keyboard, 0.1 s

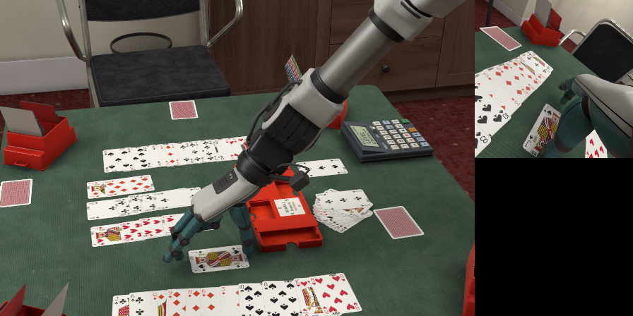R -35 714 938, -4 100 -1, -97 -4 -25, 96, tips 12 -3 125, 23 126 113, 4 105 126, -10 40 66. Camera 735, 0 50 87, 100 0 0

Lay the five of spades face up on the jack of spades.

> d1 r2 w1
